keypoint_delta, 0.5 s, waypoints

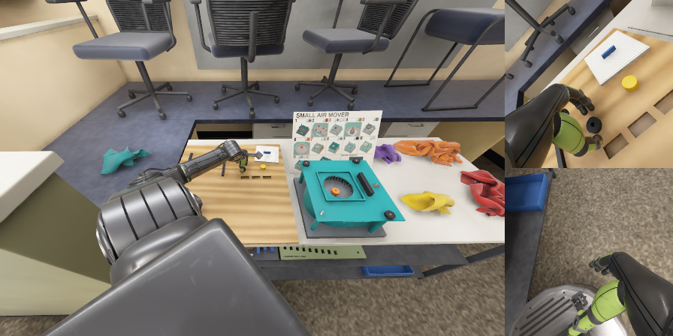R 260 924 -203, -32 69 64, 83 53 -15, 96, tips 15 -12 123, 21 106 124, 4 106 125, -13 107 122, -28 104 102. L -45 622 594, 1 100 0, -15 0 -99, 43, tips 15 -18 124, 24 -75 125, 7 -76 125, -10 -40 66, -21 -39 59. Base. Head 50 47. Camera 1425, 0 73 69, 100 0 0

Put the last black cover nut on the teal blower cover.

R500500500500500500500500500t500500500i500500500m500500500r500500500l500500500 L500508499502501517497501484t500491500i500510500m500508500r500500500l500500500 B500500500
